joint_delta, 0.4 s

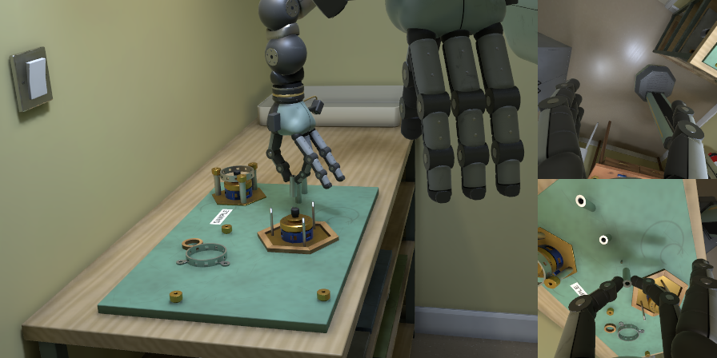R joints 94 72 -119 113 -66 -8 -9, 408 -402 99, -1 0 -100, -74 67 0, 8, tips 0 -14 145, 23 92 138, 0 11 147, -23 92 138. L joints 0 130 4 126 -66 34 -135, 379 411 383, 0 0 -100, 0 -100 0, 126, tips 0 76 145, 23 -74 147, 0 -74 147, -23 -74 147. Torso joints 858. Base. Camera 543 924 540, -6 -95 -32, -99 9 -6

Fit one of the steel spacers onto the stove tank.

R535450520623446494744492t500505498i500499500m500491496r500494504 L500501502498499502499500 T498 B500500500
